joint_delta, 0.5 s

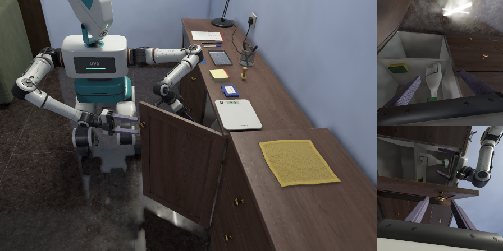R joints 92 13 -126 102 -70 -38 -111, 441 200 224, 26 96 0, 0 0 100, 70. L joints 128 67 -136 120 78 -109 150, 338 485 194, -15 61 -78, -97 -24 0, 128. Torso joints 12. Camera 1595 228 1156, -76 16 -62, 15 99 7

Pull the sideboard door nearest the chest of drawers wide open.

R495467527466526525493500 L508502504500505491494500 T494
